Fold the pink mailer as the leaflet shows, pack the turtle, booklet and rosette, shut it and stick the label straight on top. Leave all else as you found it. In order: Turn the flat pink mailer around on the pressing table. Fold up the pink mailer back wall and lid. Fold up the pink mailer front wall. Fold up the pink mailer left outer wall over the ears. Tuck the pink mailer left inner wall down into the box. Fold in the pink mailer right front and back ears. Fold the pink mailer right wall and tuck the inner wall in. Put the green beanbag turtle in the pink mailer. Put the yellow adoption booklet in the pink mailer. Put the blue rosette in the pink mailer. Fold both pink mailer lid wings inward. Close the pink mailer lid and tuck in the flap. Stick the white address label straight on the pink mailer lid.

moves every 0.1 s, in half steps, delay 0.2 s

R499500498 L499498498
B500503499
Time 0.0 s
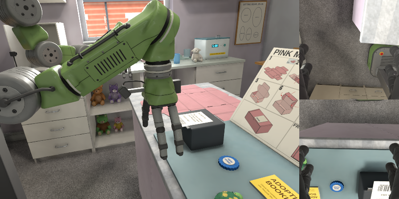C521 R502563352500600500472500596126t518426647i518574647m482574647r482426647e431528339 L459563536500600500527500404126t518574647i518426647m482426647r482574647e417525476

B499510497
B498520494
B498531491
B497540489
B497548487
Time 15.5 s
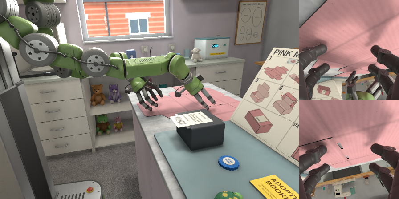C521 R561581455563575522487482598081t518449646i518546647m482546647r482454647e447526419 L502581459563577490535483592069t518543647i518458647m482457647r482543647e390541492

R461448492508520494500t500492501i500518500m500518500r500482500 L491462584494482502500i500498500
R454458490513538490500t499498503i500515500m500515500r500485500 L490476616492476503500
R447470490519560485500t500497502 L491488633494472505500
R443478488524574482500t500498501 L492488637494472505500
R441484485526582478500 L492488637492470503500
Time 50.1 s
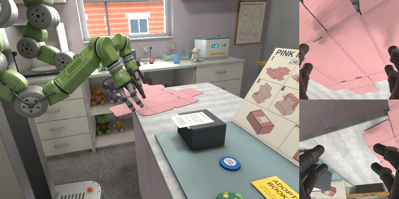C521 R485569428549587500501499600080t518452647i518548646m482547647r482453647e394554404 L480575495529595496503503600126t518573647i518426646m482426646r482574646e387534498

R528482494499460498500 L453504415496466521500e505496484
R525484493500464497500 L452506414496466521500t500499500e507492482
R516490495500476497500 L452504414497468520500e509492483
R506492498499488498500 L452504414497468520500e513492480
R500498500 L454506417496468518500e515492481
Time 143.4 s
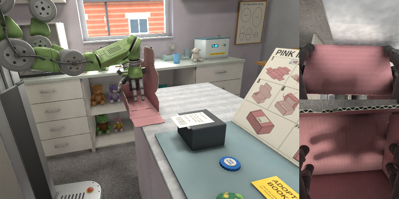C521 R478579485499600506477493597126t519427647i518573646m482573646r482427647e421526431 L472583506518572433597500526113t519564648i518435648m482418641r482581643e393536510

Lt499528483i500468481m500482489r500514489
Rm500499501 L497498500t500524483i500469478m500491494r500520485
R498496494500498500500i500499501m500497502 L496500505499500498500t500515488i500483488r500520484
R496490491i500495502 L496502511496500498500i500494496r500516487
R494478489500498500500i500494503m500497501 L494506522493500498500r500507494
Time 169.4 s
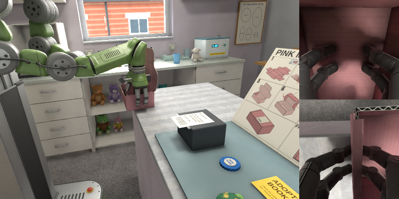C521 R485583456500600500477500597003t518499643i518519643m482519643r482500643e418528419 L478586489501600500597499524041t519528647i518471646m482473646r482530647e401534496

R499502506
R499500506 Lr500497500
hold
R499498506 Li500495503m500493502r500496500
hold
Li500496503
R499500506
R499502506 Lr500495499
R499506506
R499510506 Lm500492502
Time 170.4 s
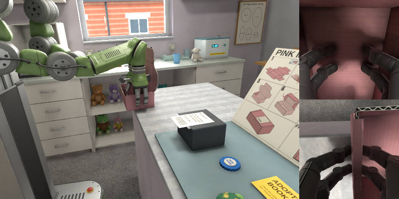C521 R485583456500600500477500597004t518499643i518519643m482519643r482500643e418528419 L478586489501600500597499524041t519528647i518471647m482473646r482530647e401534496

R499514506 Li500496502r500499500
R499518506 Lr500502500
Lr500503500
Ri500481493m500479492r500526482 Lm500490502
Li500495503r500503501
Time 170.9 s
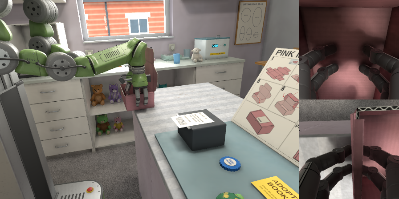C521 R485583456501600500477500597003t519500643i518519643m482519643r482500643e418528419 L477586489500600500597500524040t519528647i518472646m482474646r482526646e402534496

Lm500489503
L493526500t500497500i500500502m500497502r500499501
L493516500t500495500i500504501m500503501r500496501
L493500500t500495500i500505500m500504500
L493472500t500495500i500505500m500504500r500495500
L493440500r500494500
L489418498t500489496i500517494m500517494r500484494
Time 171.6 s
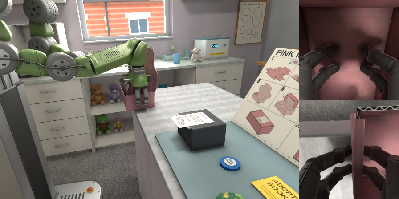C521 R485583456501600501477500597003t519500643i518519643m482520643r482501643e418528419 L476586489500600500597500524032t519524647i518476647m482477647r482525647e401534496

L484418495t500499500i500501500m500501500r500498500
R498516501 L492430489501496502500
R503516498498500501500 L505444484500494503500t500505502
R516516485498498501500 L525462476498490501500m500496501
R535516471498494501500 L541478471500486500500r500501500
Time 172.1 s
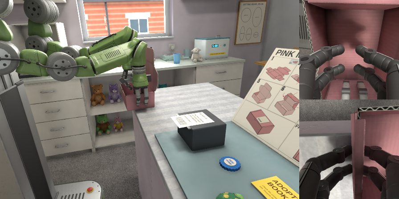C521 R485583456500600501477500597003t519500643i518519643m482520643r482501643e419528419 L474567487500600501597500525023t519520646i518481646m482482646r482519646e401524495

R549516455498492501500i500479492m500477491r500523484 L552488466500482500500
R557516446497492500500 L553488464500482500500
R558516441497490500500 L550488467500484500500
R556516442497490500500 L543488470500488500500
R556516442497490500500 L527492479500492500500
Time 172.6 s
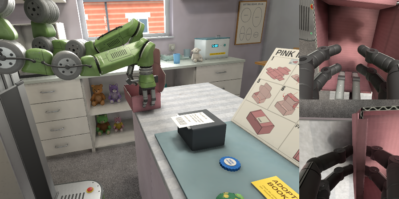C521 R496583448500600501471499596003t519502642i518521643m482521643r482502642e427526417 L485562480500600500593500538026t519521646i518479647m482479646r482521647e413518491

R556516442497490500500 L514496489499494498500
R558516444497490500500
R556516445497490500500
R553516447497492500500
R548516451497492500500
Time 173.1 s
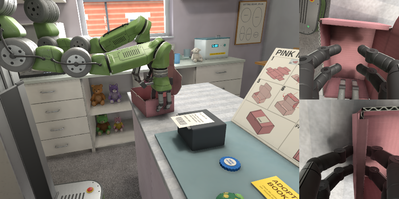C521 R511583435500600501462499593003t519502642i518521643m482521643r482502642e438523414 L490560476500600500590500543026t519521646i518479647m482479646r482521647e417516490

R534516462497494500500t500513491i500477491m500476490
R519516475
R506516488
hold
hold
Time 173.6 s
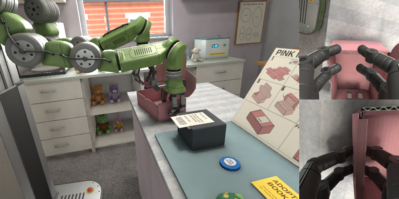C521 R521583427500600501457499590003t519502642i518521643m482521643r482502642e445520412 L490560476500600500590500543026t519521646i518479647m482479646r482521647e417516490

R496516495498500501500
hold
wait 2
L500500497
L502502496
hold
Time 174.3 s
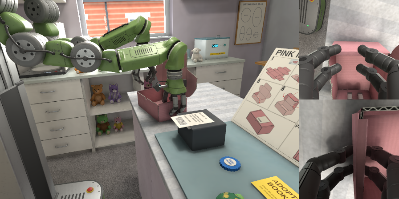C521 R521583427500600501457499590003t519502642i518521643m482521643r482502642e445520412 L490560476500600500590500543026t519521646i518479647m482479646r482521647e417516490

hold
Rt500513492r500522485
hold
Rt500507496i500488496m500487496r500512493
R496514495t500500499i500499500m500499500r500501500
R496512495t500499500i500501500m500501500r500499500
R496510495t500498500m500501500r500498500
Rt500498500i500501500m500501500r500498500
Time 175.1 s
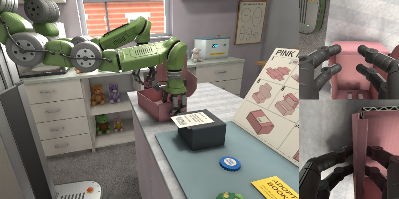C521 R521583426500600501457499590006t519501642i518523643m482523643r482502643e445520412 L490561475500600500590500543026t519521646i518479647m482479646r482521647e417516490

R496498498t500497500i500501500m500501500r500497500 L497498500
R494494499t500484503i500509502m500509502r500485502
R496492501t500481503i500511502m500510502r500480503
R498482501t500484503i500509502m500508502r500482503
R498460501t500491502i500503501m500503501r500489502
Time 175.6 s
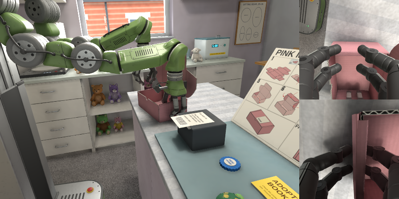C521 R520584426500600500457500590021t519491644i518528644m482528645r482493644e444520412 L491561475500600500590500543026t519521646i518479647m482479646r482521647e417516490

R498440501i500499501m500499501r500494501e504482502
R497428500i500497501m500497501e506478501
R495430506t500499500i500496500m500496500
R489442516t500499500i500495500m500496500
R482464529i500495500m500496500
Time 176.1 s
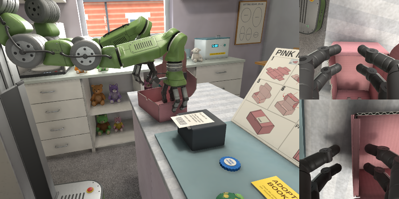C521 R520574426500600500457500590039t519478646i518533646m482533646r482478646e444517412 L491561475500600500590500543026t519521646i518479647m482479646r482521647e417516490

R478482540i500495500m500495500
R481494535i500495500m500495500
R489498518i500496500m500495500
hold
hold
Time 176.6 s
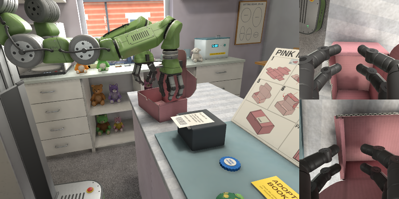C521 R517565433500600500457500590032t519477646i518525646m482525646r482477646e443514415 L491561475500600500590500543026t519521646i518479647m482479646r482521647e417516490

R497500500
hold
hold
R494496499
R493496498
hold
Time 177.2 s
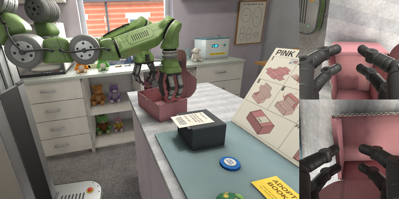C521 R517565433500600500457500590030t519477646i518523646m482523646r482477646e443513415 L491561475500600500590500543026t519521646i518479647m482479646r482521647e417516490

hold
hold
R497502502 L498506501
R498504504 L500514503
R501508504 L501522504
R502508506 L502526506
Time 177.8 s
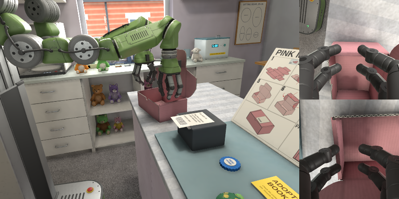C521 R516565433500600500457500590030t519477646i518523646m482523646r482477646e442514415 L491562475500600500590500543026t519521646i518479647m482479646r482521647e417517490

R501512504 L501526504
R500514503 L498524504
R498516501 L497520502
R496518501 L496518501
R497524500r500499501 L497524500501500502500
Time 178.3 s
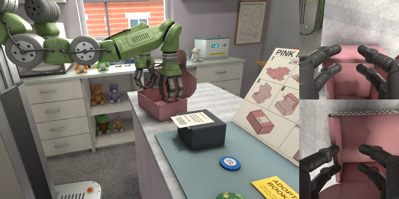C521 R517568434500600500457500590030t519478646i518523646m482523646r482478646e443515415 L492567476500600499590500543026t519521646i518479647m482479646r482520646e417520490

R498528501t500499501r500498501 L498528501m500499501
Rt500498501i500499500m500499500r500499501
Rt500501500i500494498m500494498r500504499 Lm500499502
Rt500505499i500489497m500489497r500509497
Rt500507499i500487496m500487496r500512496
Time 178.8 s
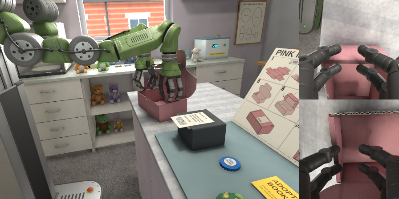C521 R517568434501600499457502590028t519478645i518523646m482522646r482479646e443515416 L492568476502600499590499543026t519521647i518479647m482479645r482521646e417520490

R497522502r500509497 Lr500500502
R495512504t500498502i500504501m500504501r500496501 L497514502m500499503
R495500504t500483503i500523504m500523504r500476504 L497502502
R496480501504498502500t500474503i500535504m500535504r500465504 L495482504
R494460489503496500500t500473502i500530502m500530502r500470502 L494462509503500500500
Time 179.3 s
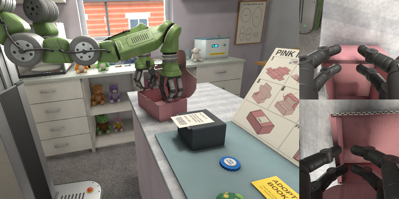C521 R517568434500600499457501590018t518480644i518513643m482513644r482487643e443515416 L492568476501600499590500543026t519521647i518479647m482479646r482520646e417520490

R486452458502492499500i500518500 L489452531501506494500
R475458428502488499500t500495499 L482460559498512491500m500501499r500500499
R468472401500482500500 L476476591499518488500
R465480385500480500500 L478490613499522486500
R463488379498478501500 L477500625498524484500m500500499
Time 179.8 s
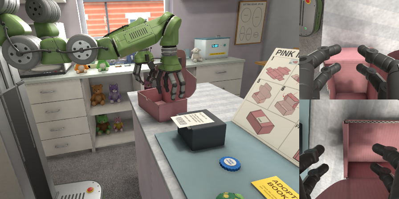C521 R515560424500600500451500587078t518452647i518546647m482546647r482454646e439514409 L490560485504600499592497538026t519521647i518479647m482479648r482521647e412519495

R462492381498478501500 L480502626498524484500
R457496382498478501500 L480502619499522486500
R453500382500480503500e464500457 L481500607500520487500e483528533
R449502383498480501500e461498459 L485500577500514490500
R446504383498480501500e464500462 L490498546501510494500
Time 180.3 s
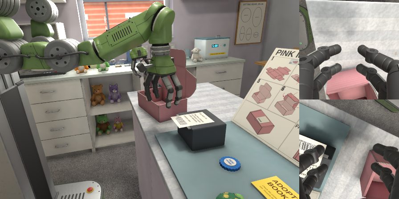C521 R506558397501600500437500577078t518453646i518547647m482547647r482453646e431517399 L486560513516599495597486521026t519521647i518479647m482479647r482521647e405525504

R446506383498480501500e466506465 L493500518502504496500
R447504384498482501500e473504465
R447506384498482501500e476504465
R447504384498480501500
R448504386500480500500
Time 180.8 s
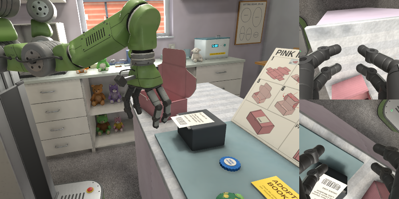C521 R491559364500600500423500564078t518453646i518547647m482547647r482453646e420517388 L484560524521598493597480513026t519521647i518479647m482479647r482521647e403528508

R450504392500482500500e491504462 L498498501
R459502413497484500500e494502469
R468502439497488500500e496500478
R483500468
hold
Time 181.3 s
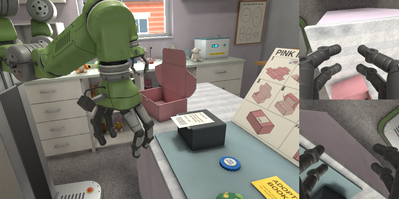C521 R479560338500600501414500551078t518453646i518547647m482547647r482453646e417518379 L485559524521598494597480513026t519521647i518479647m482479647r482521647e403528508

hold
hold
hold
hold
R498496501 L496498501
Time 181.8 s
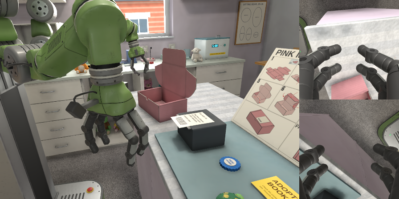C521 R478560335500600500413500550078t518453646i518547647m482547647r482453646e417518378 L485560524521598493597480513026t519521647i518479647m482479647r482521647e403528508

hold
hold
hold
B500498501
B501490506
B503479514
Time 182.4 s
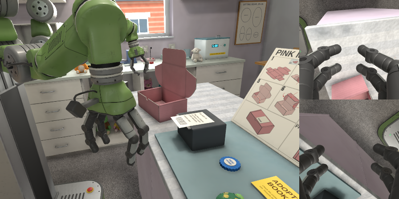C521 R478560336500600500413500550078t518453646i518547647m482547647r482453646e417518379 L484559524521598494597480513026t519521647i518479647m482479647r482521647e403528508

B505468522
B507459527
B509451532
B510445536
B511441540
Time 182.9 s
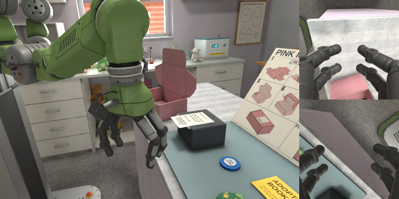C521 R491559329500600500410500543078t518453646i518547647m482547647r482453646e427518367 L483559518521598495596480521026t519521647i518479647m482479647r482521647e404528495

B511439541
B511440541
B510442539
B509447535
B508453531
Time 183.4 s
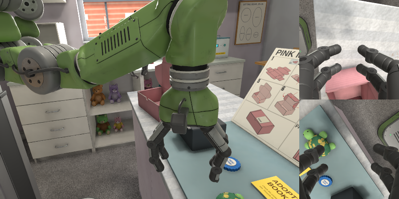C521 R517560320500600500404500529078t518453646i518547647m482547647r482453646e449518348 L483559505522598498592480534026t519521647i518479647m482479647r482521647e407528472

B507462526
B505472520
B503482512
hold
hold
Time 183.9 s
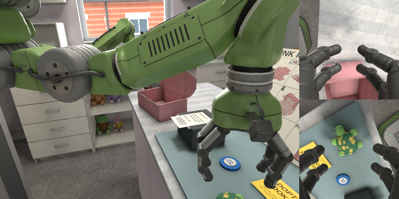C521 R534560316500600500402500521078t518453646i518547647m482547647r482453646e462518339 L484559498522598500589480542026t519521647i518479647m482479647r482521647e410528458

hold
hold
hold
hold
hold
